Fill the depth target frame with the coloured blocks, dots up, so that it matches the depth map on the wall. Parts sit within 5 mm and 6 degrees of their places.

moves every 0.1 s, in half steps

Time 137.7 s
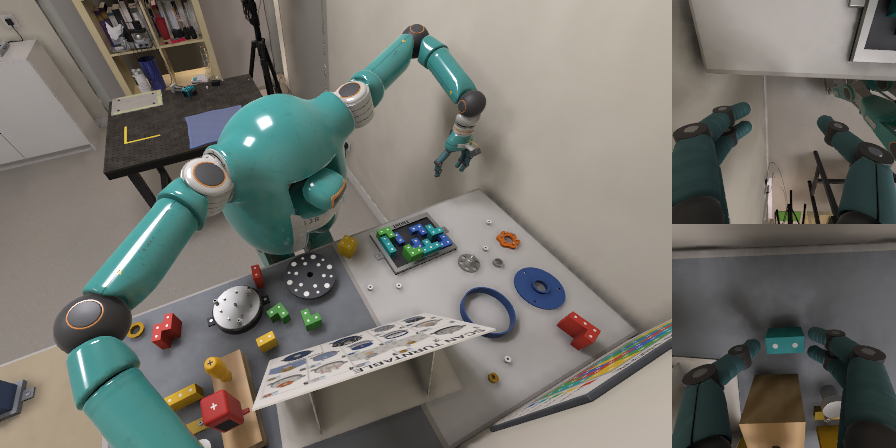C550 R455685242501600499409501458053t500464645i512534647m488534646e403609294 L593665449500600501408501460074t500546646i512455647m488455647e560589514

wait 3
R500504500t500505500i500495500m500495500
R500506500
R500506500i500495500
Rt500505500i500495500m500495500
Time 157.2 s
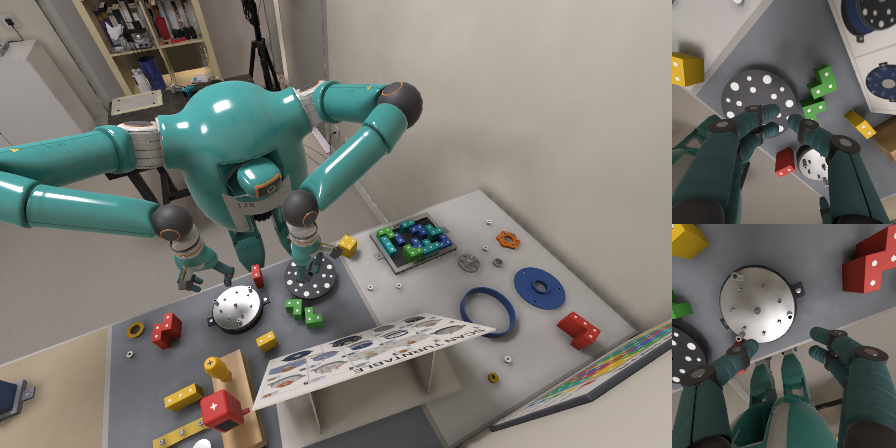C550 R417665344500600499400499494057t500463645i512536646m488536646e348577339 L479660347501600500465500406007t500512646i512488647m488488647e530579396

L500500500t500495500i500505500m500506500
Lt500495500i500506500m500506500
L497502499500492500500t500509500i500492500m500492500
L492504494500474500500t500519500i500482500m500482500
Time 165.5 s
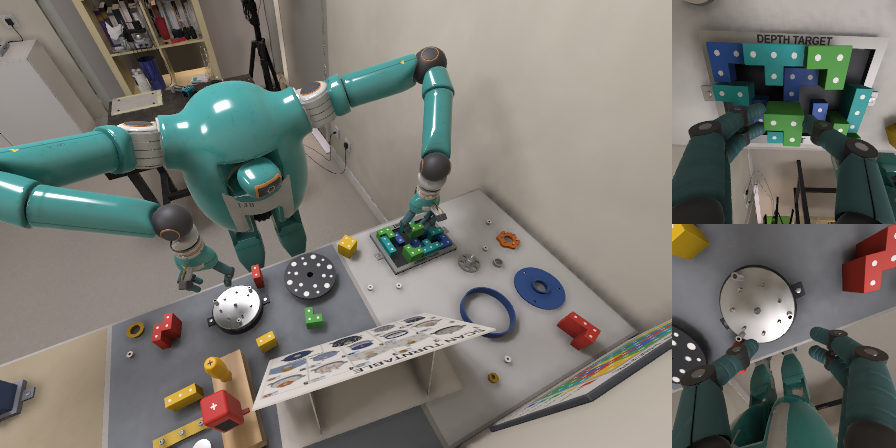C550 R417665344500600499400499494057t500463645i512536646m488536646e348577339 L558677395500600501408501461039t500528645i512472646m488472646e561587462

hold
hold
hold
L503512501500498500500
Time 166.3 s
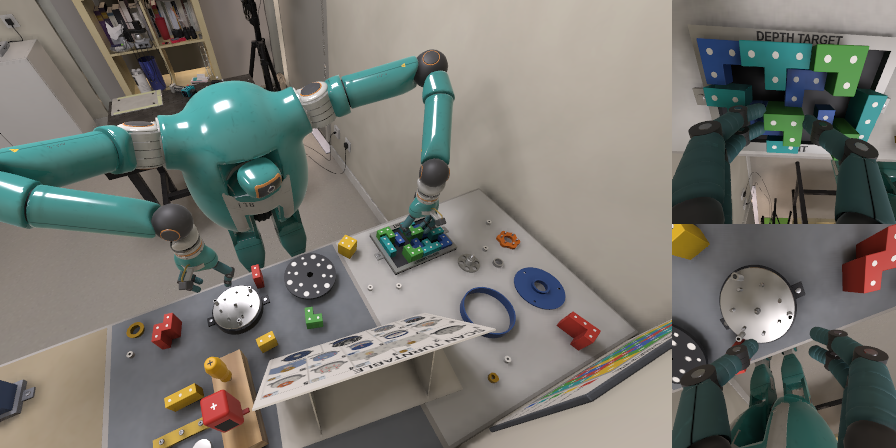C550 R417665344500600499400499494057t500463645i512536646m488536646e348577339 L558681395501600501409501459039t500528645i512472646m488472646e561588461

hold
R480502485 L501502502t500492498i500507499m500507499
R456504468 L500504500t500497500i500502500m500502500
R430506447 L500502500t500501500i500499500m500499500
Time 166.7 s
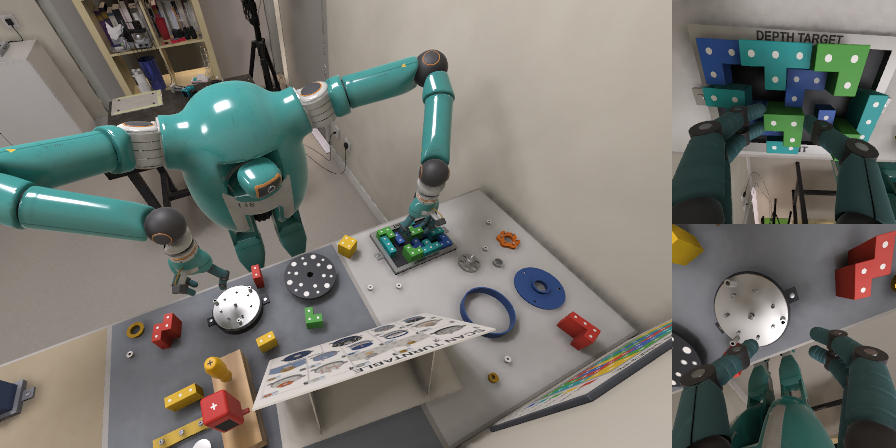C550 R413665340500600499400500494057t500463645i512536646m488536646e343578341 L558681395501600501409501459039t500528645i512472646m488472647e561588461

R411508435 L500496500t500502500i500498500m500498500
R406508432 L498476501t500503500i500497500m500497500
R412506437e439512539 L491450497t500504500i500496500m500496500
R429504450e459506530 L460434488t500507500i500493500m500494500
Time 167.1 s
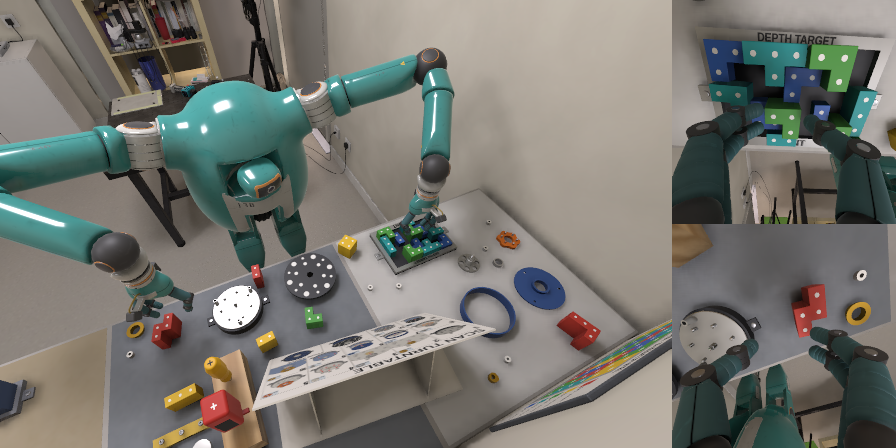C550 R394667326500600499400500494057t500463645i512536646m488536646e327582349 L557676395501600501409501459045t500531645i512469647m488469647e561587463

R453504465 L425438478
R475502481 L397460469500502500500i500496500m500496500e498478456
L381486464e496480430
L375498461500504500500t500501500e492482412
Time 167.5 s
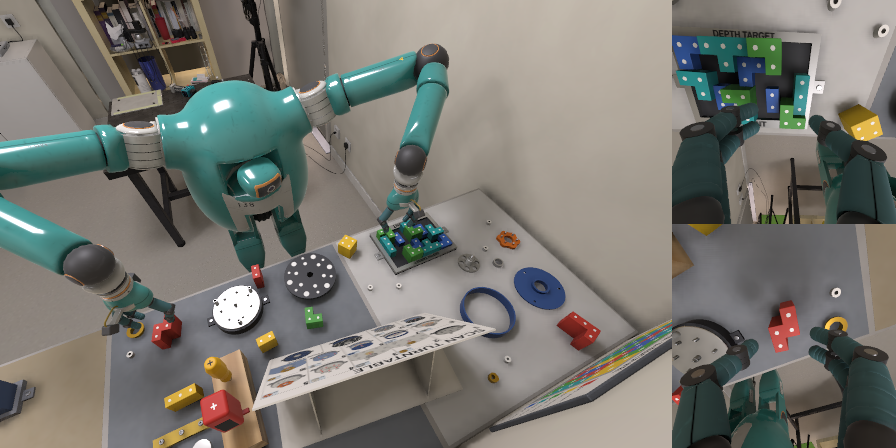C550 R387667321500600499400500494057t500463645i512536646m488536646e324583352 L537667389501600500408501460056t500537645i512464647m488464647e560583455

L376502463501504502500e484482400
L374500462499504503500
L374500462501504502500
L374502464500504500500
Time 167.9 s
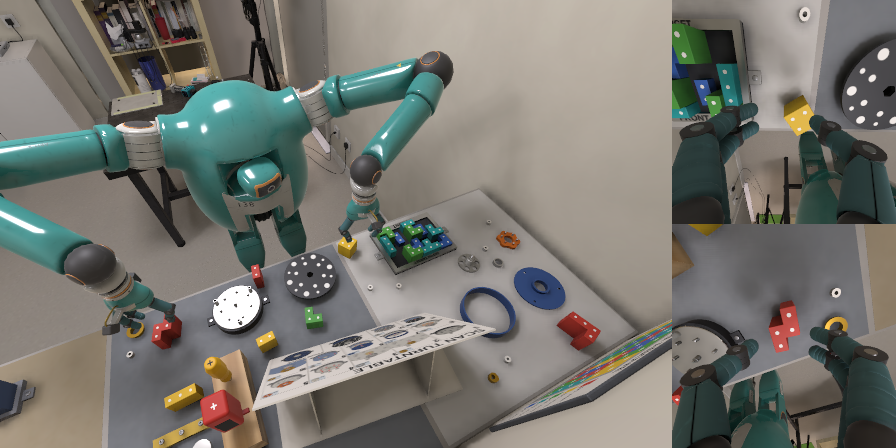C550 R388667321500600499400500494057t500463645i512536646m488536646e324583352 L510667381501600501407502463056t500537645i512464647m488464647e555579432

L376500463498504501500e443486386
L376500463499504503500e429488389
L376500463501504502500e420492394
L375498461498504501500e413496403
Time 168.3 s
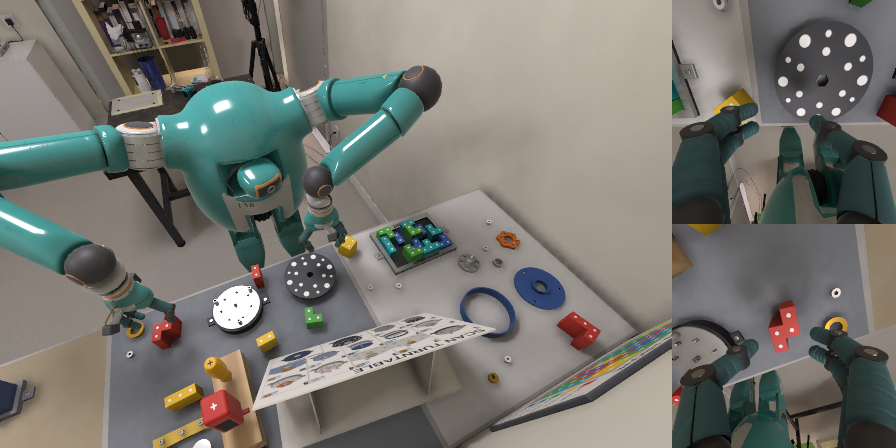C550 R388667321500600498400500494057t500463645i512536646m488536646e324583352 L483667372502600500406502466056t500537645i512464647m488464647e540577407

L374502464498504501500e406502409
L375500461499504503500e401506419
L378500463501504502500e399510430
L385500464e401510442
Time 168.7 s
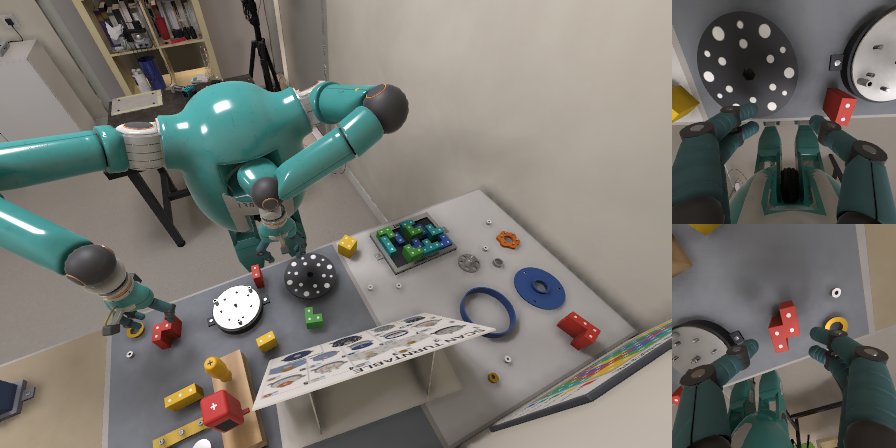C550 R388667321500600499400500494057t500463645i512536646m488536646e324583352 L456668364501600500405501469056t500537645i512464647m488464647e519578389

L395502470498502501500
L425508478498502501500
L456508487
L481510494
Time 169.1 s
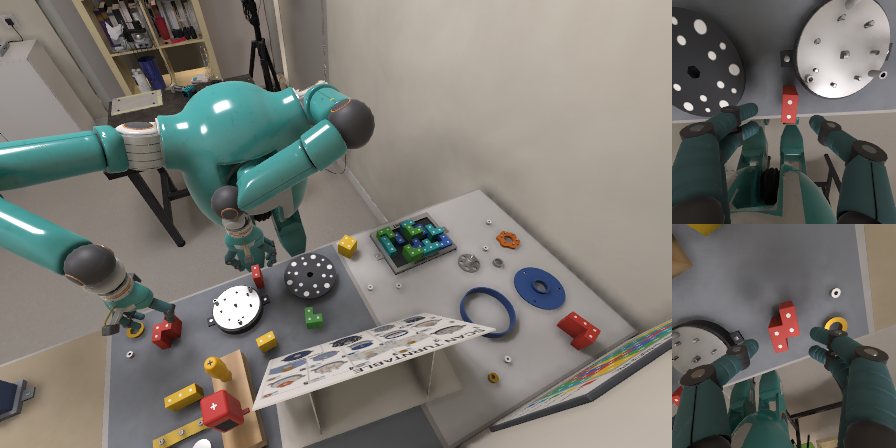C550 R387667321500600499400500494057t500463645i512536646m488536646e324583352 L439669359502600499405502470056t500537645i512464647m488464647e503581382

L495510497
hold
hold
hold
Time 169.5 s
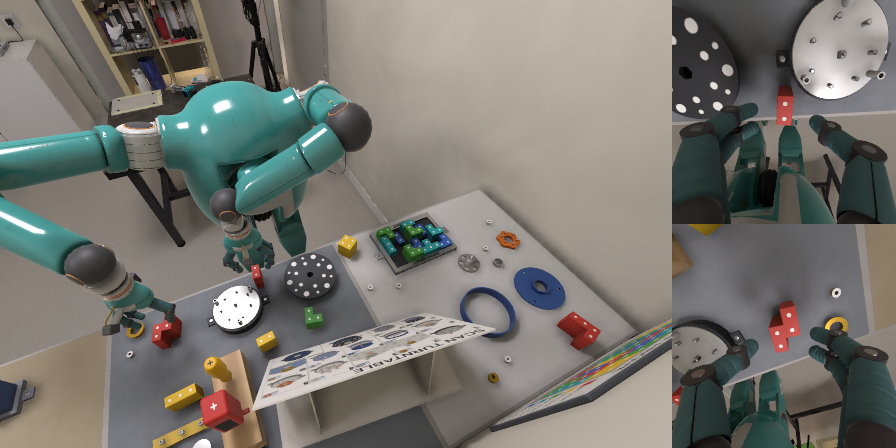C550 R388667321500600499400500494057t500463645i512536646m488536646e324583352 L439670359501600499405501470056t500537645i512464647m488464647e503581381

L505520503t500492500i500508500m500508500
L509538503t500488500i500512500m500512500
L509542501t500488500i500512500m500512500
L504532499t500497499i500503499m500503499
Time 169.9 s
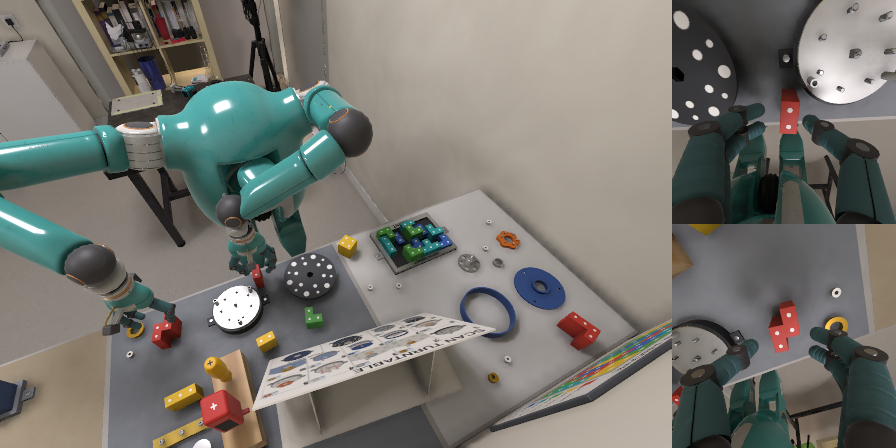C550 R388667321500600499400500494057t500463645i512536646m488536646e324583352 L440676359501600499405501470037t500528646i512473647m488473647e503585380

L500520500t500498500i500502500m500503500
L500510500t500497500i500502500m500502500
L500504500t500492499i500506499m500506499
Lt500499500i500501500m500501500
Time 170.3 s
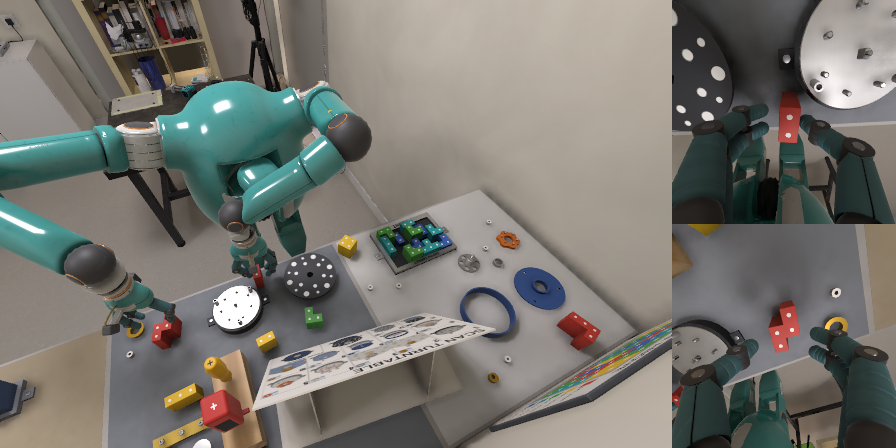C550 R388667321500600499400500494057t500463645i512536646m488536646e324583352 L440679359501600499405501470031t500524645i512476646m488476646e503587380

Li500501500
Li500499501m500499501
hold
hold
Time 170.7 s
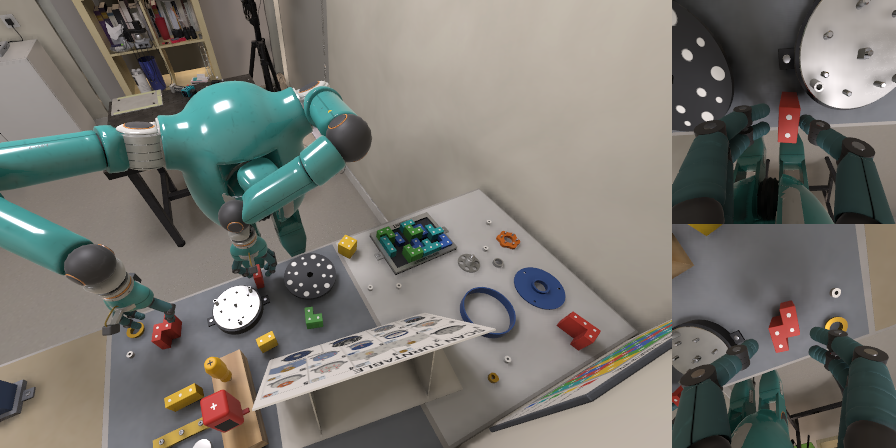C550 R388667321500600499400500494057t500463645i512536646m488536646e324583352 L440679359501600499405501470031t500525645i512476647m488476647e503587380

L498502501t500498500i500503500m500503500
L496504499t500496500i500505500m500506500
L496504499t500496500i500505500
Lt500496500i500505500m500506500
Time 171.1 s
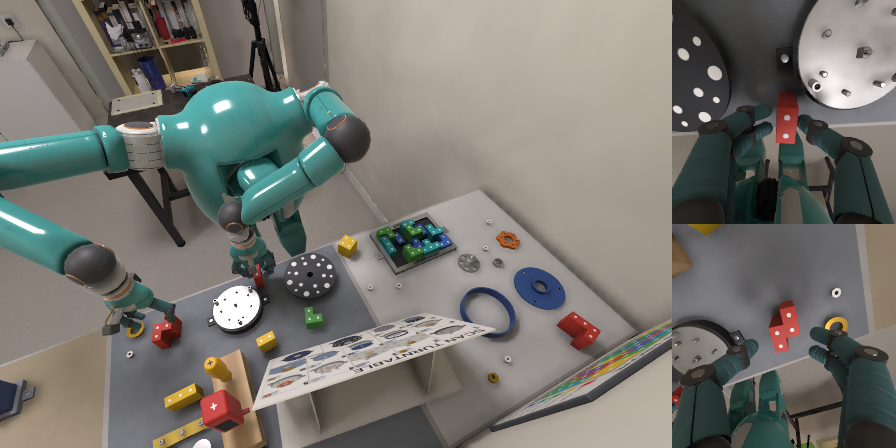C550 R388667321500600499400500494057t500463645i512536646m488536646e324583352 L439680359501600499405501470024t500522645i512480647m488481647e502587379

Lt500496500i500505500m500506500
Lt500496500i500505500m500506500
Lt500501500i500505500m500501500
L502496499t500498499i500502499m500502499
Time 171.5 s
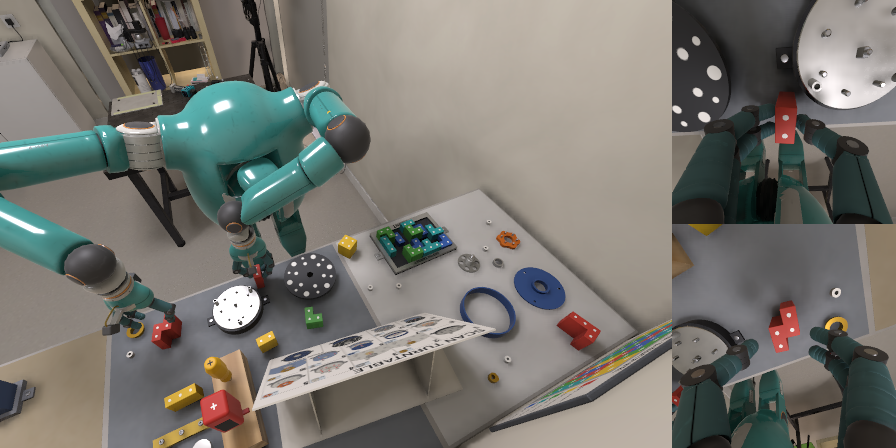C550 R388667321500600499400500494057t500463645i512536646m488536646e324583352 L439680359501600499405501470019t500520646i512484647m488485647e502587379

L510478492t500494498i500504498m500505498
L520454485t500488496i500506497m500508497
L542430473500502500500t500488496i500507497m500509497
L563416467500506500500
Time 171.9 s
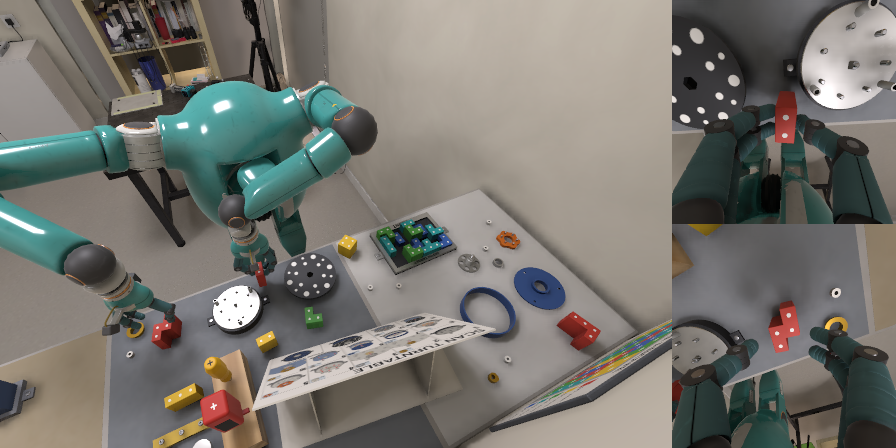C550 R388667321500600499400500494057t500463645i512536646m488536646e324583352 L444671356501600499404501470017t500519645i512485646m488485647e507583382

L585426476501516502500
L601448494500528500500e585476552
L611470512502536499500e587486558
L613482522502542499500e588496563
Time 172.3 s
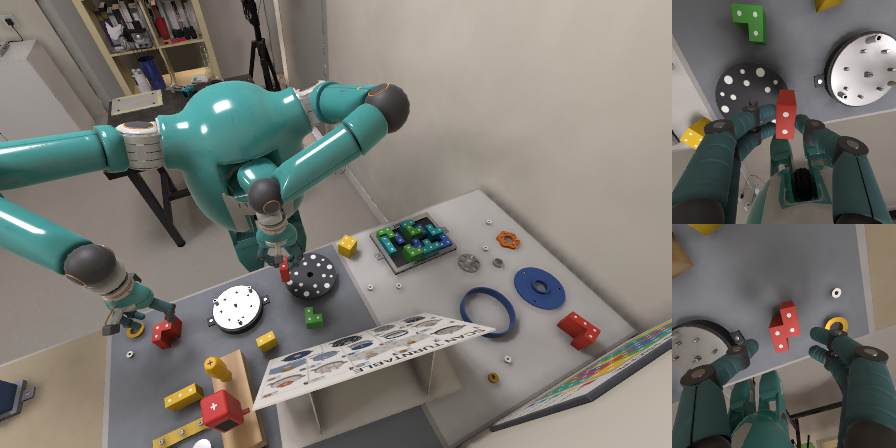C550 R388667321500600499400500494057t500463645i512536646m488536646e324583352 L465658354501600499401501488017t500519645i512485646m488485647e524577393

L611496530500544500500e588506568
L608500534499546498500
L606500539501550497500
L601498544502552499500
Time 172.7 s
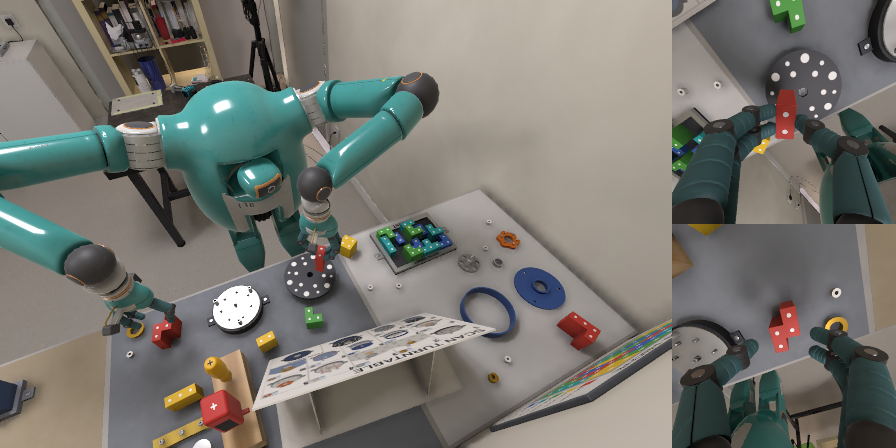C550 R388667321500600499400500494057t500463645i512536646m488536646e324583352 L488658361501600499403501523017t500519645i512485646m488485647e542579409

L599500549500552500500
L595500553500550500500e555508596
L593500558500550500500e544502599
L590500563502550499500
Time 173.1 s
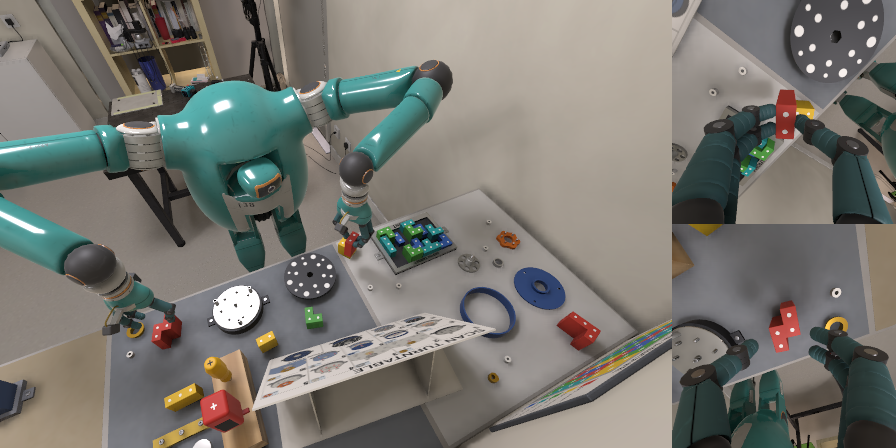C550 R388667321500600499400500494057t500463645i512536646m488536646e324583352 L509658373500600499418501557017t500519645i512485646m488485647e555581430

L588500568501550497500
L589500572499548498500
L590500573500544500500
L590502573502540499500
